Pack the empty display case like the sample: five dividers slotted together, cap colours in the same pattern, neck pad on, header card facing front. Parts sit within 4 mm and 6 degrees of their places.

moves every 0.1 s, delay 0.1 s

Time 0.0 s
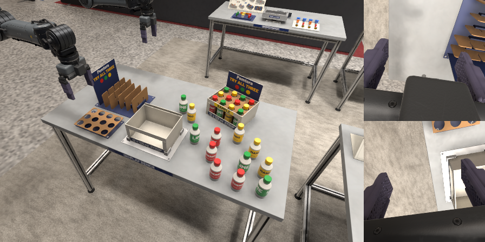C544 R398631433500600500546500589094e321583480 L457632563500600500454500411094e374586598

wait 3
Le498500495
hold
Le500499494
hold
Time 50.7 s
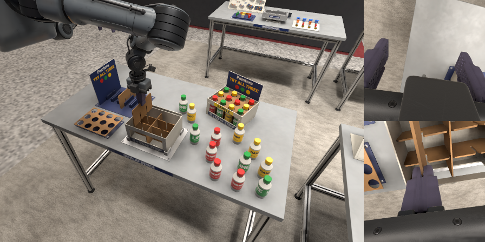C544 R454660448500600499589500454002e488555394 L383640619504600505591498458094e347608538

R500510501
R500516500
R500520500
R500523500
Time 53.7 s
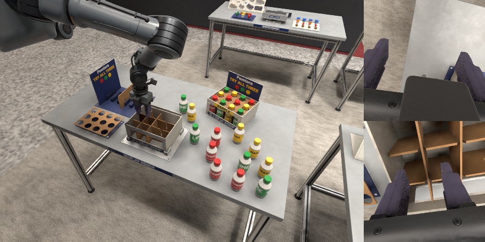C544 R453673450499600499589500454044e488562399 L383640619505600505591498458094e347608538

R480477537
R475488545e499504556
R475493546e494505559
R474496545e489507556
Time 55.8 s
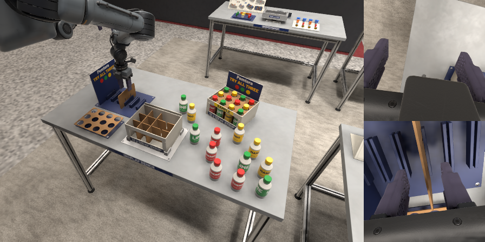C544 R421684514500600500589500454044e461579464 L383640619505600505591498458094e347608538

R500516500500500500460
R499512500500500500461
hold
hold
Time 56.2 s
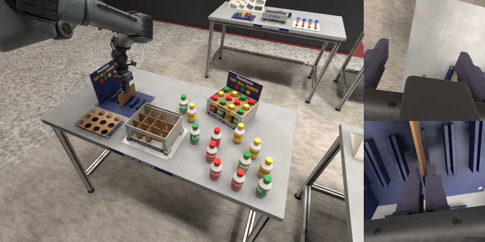C544 R421689514500600500589500454002e459581464 L383640619504600505591498458094e347608538

hold
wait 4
R500499500
R500496500
R501486500
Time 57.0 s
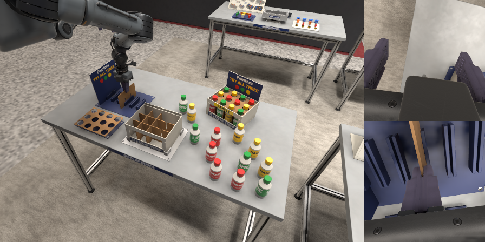C544 R421688514500600500589500454002e460580464 L383640619505600505591498458094e347608538

R501475499e511485500
R504462495e517478498
R508453490e522474493
R514452483e527473485
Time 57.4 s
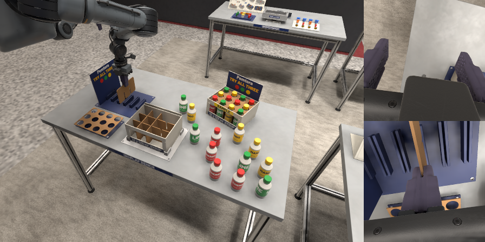C544 R423672512500600501589500454002e467572462 L383640619505600505591498458094e347608538

R520456475e529468481
R525466467e531465475
R530476461e530473466
R533486458e529483456
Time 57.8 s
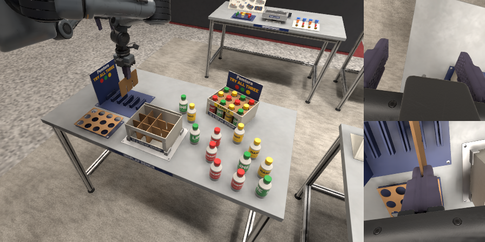C544 R433657498500600500589500454002e480558450 L383640619505600505591498458094e347609538

R533493456
R533497456
R534499456
R535500456
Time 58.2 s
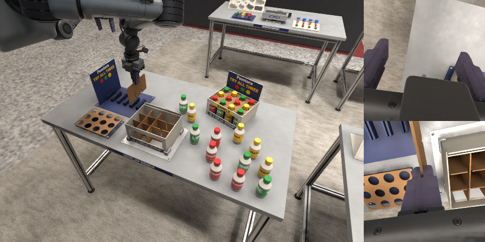C544 R447655478500600500589500454002e489554426 L383640619505600505591498458094e347608538

R534501456
R534501456
R534501456
R534501457
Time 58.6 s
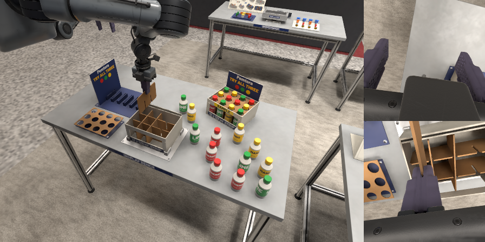C544 R462655458500600500589500454002e490551399 L383640619505600505591498458094e347608538

R534503457
R532505460
R527507464
R519509475
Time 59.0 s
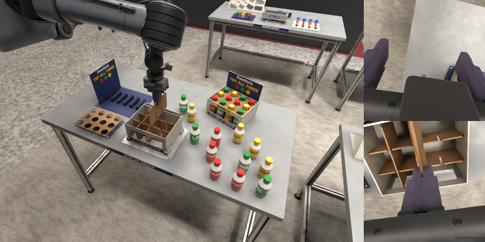C544 R475657439500600500589500454002e484549377 L383640619505600505591498458094e347608538

R512510486
R506507495
hold
hold
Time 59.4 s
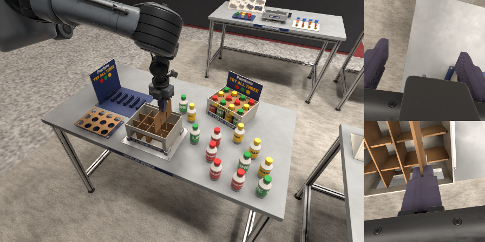C544 R478660436500600500589500454002e482549374 L383640619505600505591498458094e347608538

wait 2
R499501500
R499504501
R499507500
R500510500
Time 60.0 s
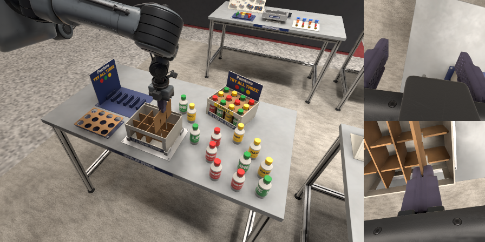C544 R477662436500600500589500454002e482550375 L383640619504600505591498458094e347608538

R500516500
R500520500
R500523500
R500525500
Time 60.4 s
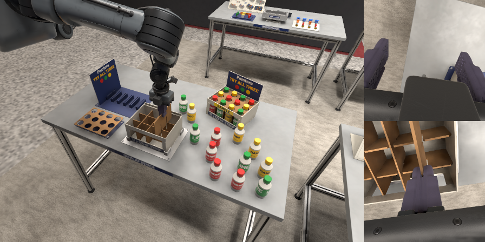C544 R477670436500600500589500454002e484553379 L383640619504600505591498458094e347608538

R500524500e503508512
R500522500e503507512
R501525500
R500528500
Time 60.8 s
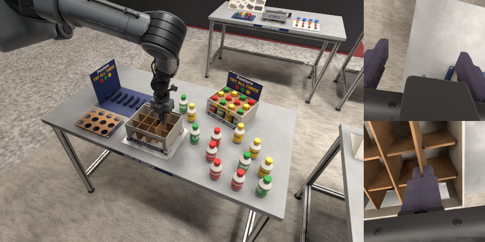C544 R478681436500600500589500454002e485558384 L383640619504600505591498458094e347609538

R499522501
R500513500
R500506499
hold
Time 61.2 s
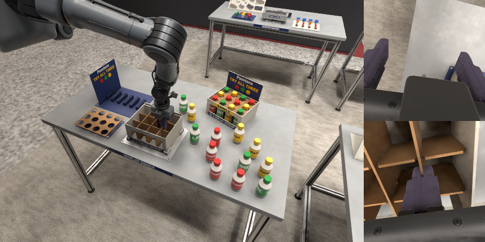C544 R477688436500600500589500454002e485561387 L383640619504600505591498458094e347609538

hold
hold
R501500500500500500540
R500500500500500500540
R500500500500500500540
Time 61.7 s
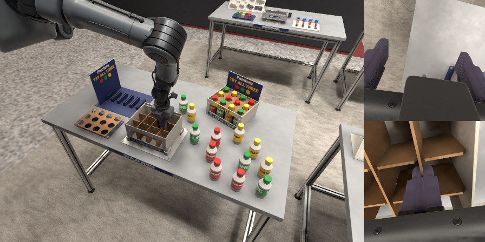C544 R478688436500600500589500454002e485561387 L383640619505600505591498458094e347609538

R500500500500500500540
R500500500500500500538
hold
hold
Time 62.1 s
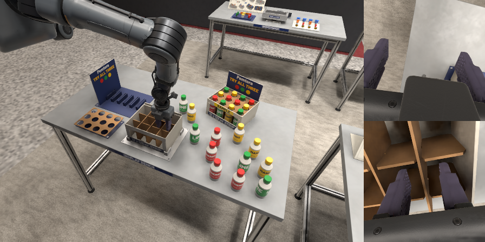C544 R477688436500600500589500454049e485561387 L383640619505600505591498458094e347609538

hold
R500498500
R500491500
R501481500
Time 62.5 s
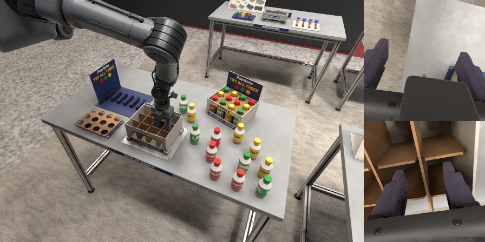C544 R477686436500600500589500454049e485560386 L383640619504600505591498458094e347609538

R503469500
R508462499
R522467498
R536477497
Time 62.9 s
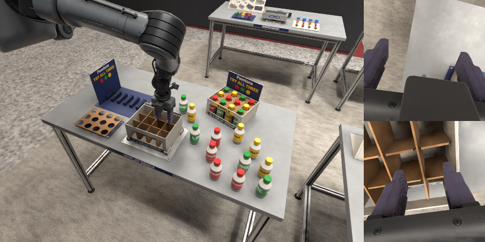C544 R482672435500600500589500454049e484553379 L383640619505600505591498458094e347609538

R545488497
R548496496
R547503496e504497510
R545508496
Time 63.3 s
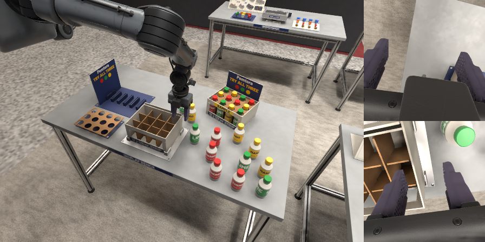C544 R502670432500600500589500454049e484551379 L383640619505600505591498458094e347609538

R537514497
R526520497
R514520498
R506515499
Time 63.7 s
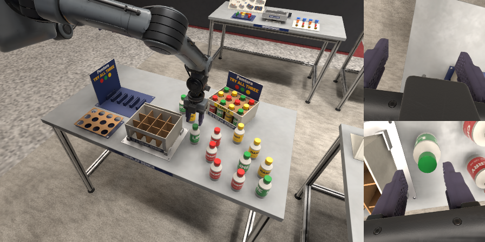C544 R514677431500600500589500454049e486555386 L383640619504600505591498458094e347609538

R502508500
hold
hold
hold
R500507500500500500460
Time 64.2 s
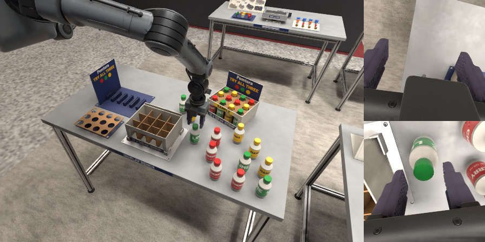C544 R515679431500600500589500454049e486556387 L383640619504600505591498458094e347609538

R500512501500500500460
R499508501500500500460
R500502501
hold
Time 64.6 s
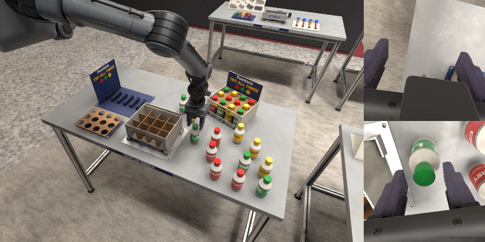C544 R515682431500600500589500454043e487558389 L383640619504600505591498458094e347609538

R500500500500500500465
hold
hold
R500499500
R500496500
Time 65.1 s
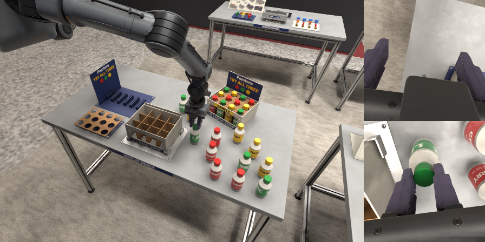C544 R515682431500600500589500454027e487558389 L383640619505600505591498458094e347609538

R500488500
R500478500
R501465500
R500456500
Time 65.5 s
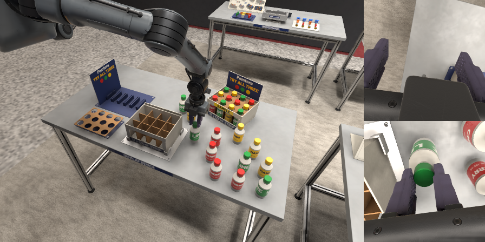C544 R515675431500600500589500454027e486553384 L383640619505600505591498458094e347609538

R500452500
R500453500
R500463500
R500474500
